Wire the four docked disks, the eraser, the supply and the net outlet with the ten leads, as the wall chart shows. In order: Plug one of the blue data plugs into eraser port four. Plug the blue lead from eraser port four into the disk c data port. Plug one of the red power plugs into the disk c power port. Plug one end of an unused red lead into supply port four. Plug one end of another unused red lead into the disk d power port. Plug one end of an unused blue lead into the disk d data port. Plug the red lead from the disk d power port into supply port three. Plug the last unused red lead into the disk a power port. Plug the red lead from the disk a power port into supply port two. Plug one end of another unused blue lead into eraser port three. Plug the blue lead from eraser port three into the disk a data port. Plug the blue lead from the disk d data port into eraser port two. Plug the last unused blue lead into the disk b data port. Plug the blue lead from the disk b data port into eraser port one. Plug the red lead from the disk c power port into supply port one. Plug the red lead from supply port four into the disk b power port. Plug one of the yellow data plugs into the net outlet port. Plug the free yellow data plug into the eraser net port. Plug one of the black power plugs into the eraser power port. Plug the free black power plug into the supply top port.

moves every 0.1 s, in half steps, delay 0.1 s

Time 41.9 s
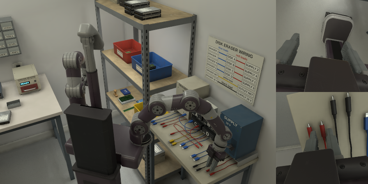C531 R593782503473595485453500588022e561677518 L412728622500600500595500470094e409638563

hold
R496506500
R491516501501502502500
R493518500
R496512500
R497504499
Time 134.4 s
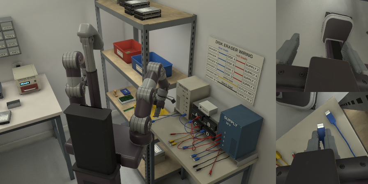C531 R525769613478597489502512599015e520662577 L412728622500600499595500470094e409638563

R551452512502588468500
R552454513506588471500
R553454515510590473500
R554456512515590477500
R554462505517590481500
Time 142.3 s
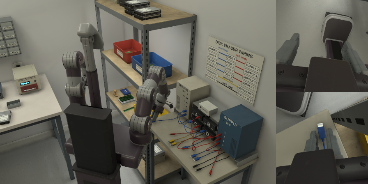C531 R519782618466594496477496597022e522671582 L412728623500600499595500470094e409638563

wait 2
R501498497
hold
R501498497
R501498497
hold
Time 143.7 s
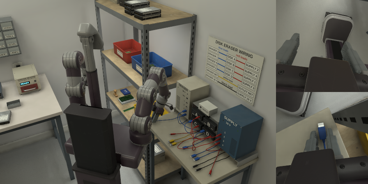C531 R519785618465594497477495597022e523673583 L412728623500600499595500470094e409638563

R499500498
hold
hold
hold
R501498497500500500478
hold
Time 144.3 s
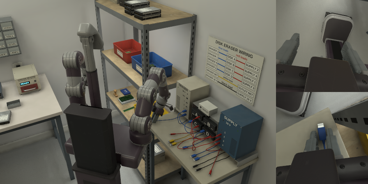C531 R519786618465594497477495597019e523674584 L412728623500600499595500470094e409638563

hold
hold
R499494498
R498466497499502498500
R500436493497510495500
R512422488491540489500
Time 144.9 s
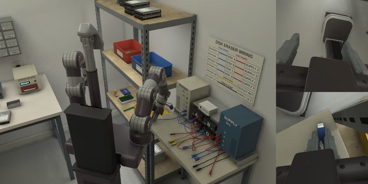C531 R519783618466594497478495597015e523672583 L412728623500600499595500470094e409638563

R529424485484572481500
R549426480482588481500
R565430476481592483500
R574434472485594486500
R579436472486598485500
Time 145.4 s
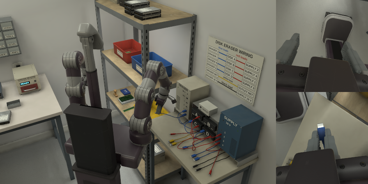C531 R530762613480598502544507590015e520657570 L412728623500600499595500470094e409638563

R580440466491598485500
R582442465496596481500
R581448464500594481500
R583450463505596481500
R582452458509598480500
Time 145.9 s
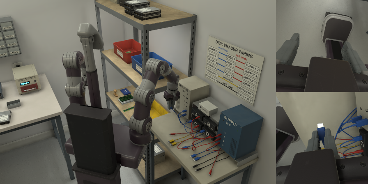C531 R550748605499600508597499525015e520649557 L412728623500600499595500470094e409638563

R581454457514596480500
R581464452519594482500
R580476446522594487500
R573502438524590493500
R566528435524586497500
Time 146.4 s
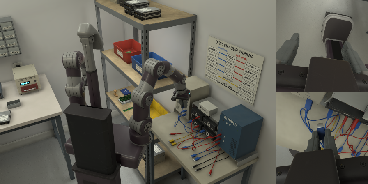C531 R571740594522596515582490443015e518644546 L412728622500600499595500470094e409638563

R551540442521570499500
R535538454515552502500
R519522473508528502500
hold
hold
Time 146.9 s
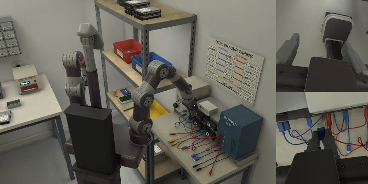C531 R581748583528595516548501412015e523646544 L412728622500600500595500470094e409638563

hold
hold
hold
R497500499
hold
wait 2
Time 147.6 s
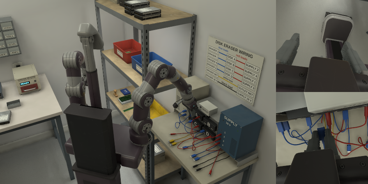C531 R581748583528595516547500412015e523646544 L412728622500600500595500470094e409638563

R493504516
R486510531
R482514541498500501500
R485514541
R491512536
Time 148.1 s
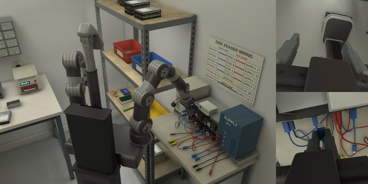C531 R578750589528595515547500412015e523648547 L412728622500600500595500470094e409638563

R497508527501500502500
R502502515
R507498508
R509498504
R512498505
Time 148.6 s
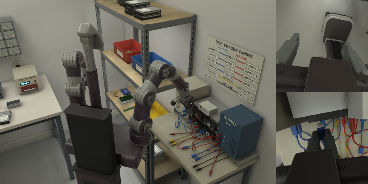C531 R579752595527595515547500412015e525650551 L412728622500600500595500470094e409638563

R516498507501500497500
R520498509502500496500
R523500512503500493500
R527500514505500492500
R525500515
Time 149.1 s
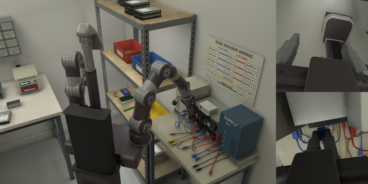C531 R581752596528595514547499412015e527651553 L411728622500600500595500470094e409638563

hold
hold
hold
R508498505502500499500
R497498499501500502500
R495498499
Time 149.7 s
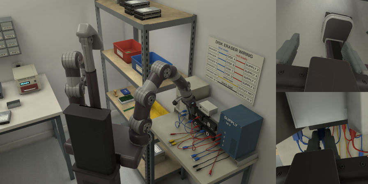C531 R582752596528595515547500412015e528651553 L412728622500600500595500470094e409638563

R495498499500500500500
hold
hold
R497498499500500500500
hold
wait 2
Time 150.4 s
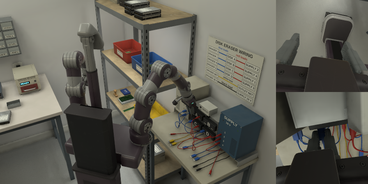C531 R582752596528595515547500412015e527651553 L412728622500600500595500470094e409638563

R497498499
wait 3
R497498499500500500510
R497498499500500500507
hold
R491482493502504503500
R479458484504514507500
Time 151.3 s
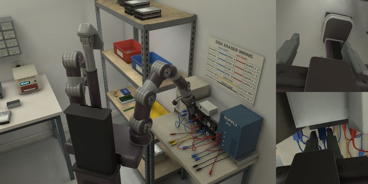C531 R581752596528595514547500412022e527651553 L412728622500600499595500470094e409638563

R469448474506536515500
R464452468511562522500
R465462465512580528500
R468470461511586531500
R470480457508586530500
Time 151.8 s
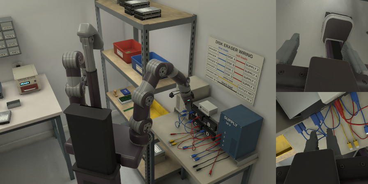C531 R575742590519597512508511401022e521646546 L412728622500600499595500470094e409638563

R472490449506590526500
R475500443503590524500
R481508437502588522500
R484518433499588522500
R484524430496588521500
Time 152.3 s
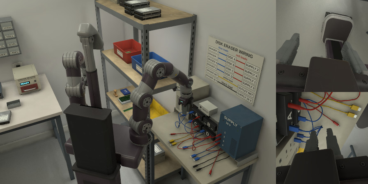C531 R568740577504600508433509426022e519644540 L412728622500600499595500470094e409638563

R488526433493588520500
R490526436492588518500
R492526444490588518500
R494526450487586517500
R496526458482588517500
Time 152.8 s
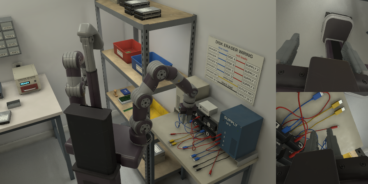C531 R566747560491600504400491497022e522644537 L412728622500600500595500470094e409638563

R500526465481586516500
R503528470480586517500
R505532474477586516500
R506548478474580515500
R506570483474568515500
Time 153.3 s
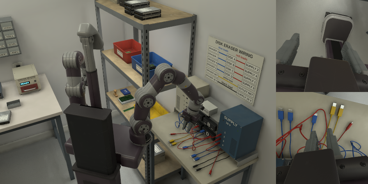C531 R566754551477597500430484570022e533649537 L412728622500600500595500470094e409638563

R505588488480546514500
R501598495488522512500
R500588500
R498572501
R498544501500498500500
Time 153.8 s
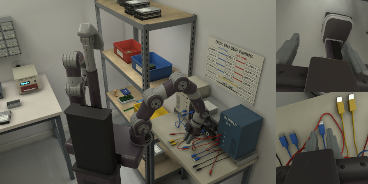C531 R567776549465593495461490591022e551664541 L412728622500600500595500470094e409638563

R498518501
hold
hold
hold
hold
R496506498502502499500
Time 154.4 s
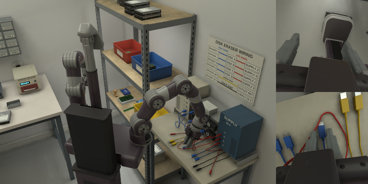C531 R567782549464593495460490591022e554668543 L412728622500600500595500470094e409638563

R493514497
R493514497502502499500
R496510500
R498506501
hold
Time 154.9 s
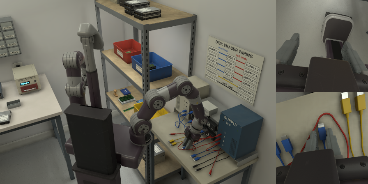C531 R566785549465594496461489592022e555670542 L412728622500600500595500470094e409638563

hold
hold
R497498499500500500478
hold
hold
hold
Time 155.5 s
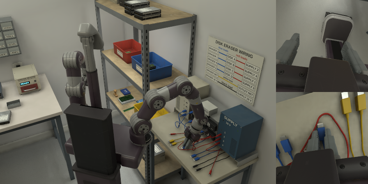C531 R566785549465594496461489592015e555670543 L412728622500600500595500470094e409638563

R497482499
R495454496502498496500
R484432489506488487500
R467422480515474475500
R465420484521454469500
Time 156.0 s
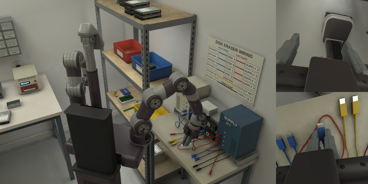C531 R564776548471596497455489589015e549663540 L412728622500600499595500470094e409638563

R477422500523434468500
R493426520519420473500
R505430532514414473500
R512434540511412475500
R516440542507414477500
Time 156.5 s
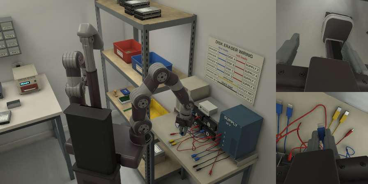C531 R561757551497600505409495542015e523646534 L412728622500600500595500470094e409638563

R519446544503414477500
R520454546500412477500
R525458550499412475500
R530464554497412476500
R532472558493412476500
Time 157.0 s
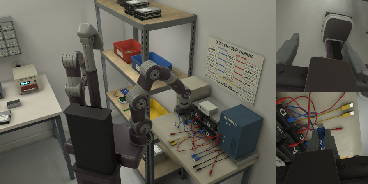C531 R567744563512599510408515465015e513642533 L412728622500600500595500470094e409638563

R533478560490414476500
R532480562487414475500
R529482564486414476500
R523490566483416475500
R515498568481414476500
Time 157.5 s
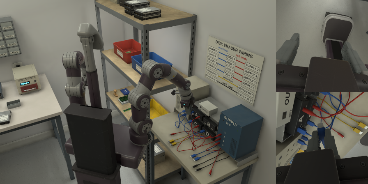C531 R575739579524596514465522409015e515643538 L412728622500600500595500470094e409638563

R501514569479416480500
R485534569478418483500
R476544565480426486500
R475540552485440490500
R480528533490462494500
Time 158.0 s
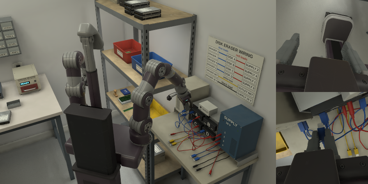C531 R573746597529595515536504407015e520647548 L412728622500600500595500470094e409638563

R489514513496482498500
hold
hold
hold
hold
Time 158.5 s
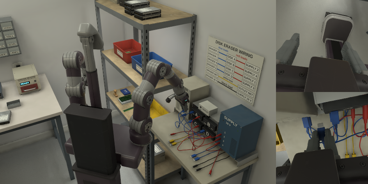C531 R572749600529595516548500412015e521649552 L412728622500600500595500470094e409638563

R492504514
R487508529
R483512538
R484512540501500502500
R490510534
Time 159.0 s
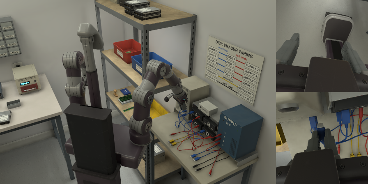C531 R569751606529595515547500412015e521650555 L412728622500600500595500470094e409638563

R498506524
R504502514
R506498506
R509496504
R512498505
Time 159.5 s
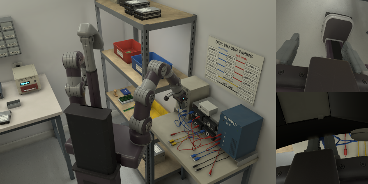C531 R570753611528595516547501412015e522653559 L412728623500600499595500470094e409638563

R516498507
R518498508501500497500
R521496511503500493500
R527498514505500492500
R524498514505500492500
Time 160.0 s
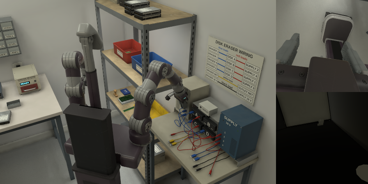C531 R572753612528595515547500412015e524654561 L411728622500600500595500470094e409638563

hold
hold
hold
R505496504502500499500
R496494498501500502500
R493494497501500502500
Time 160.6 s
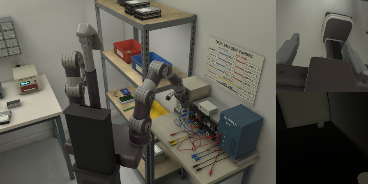C531 R573753613529594515547499412015e525654561 L411728622500600500595500470094e409638563

hold
hold
R496496498
hold
hold
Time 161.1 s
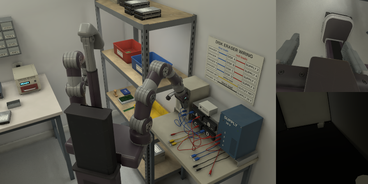C531 R573753613528595515547500412015e524654561 L412728623500600499595500470094e409638563

hold
R495496496500500500510
R495496496500500500507
R496496498
R489478490502506503500
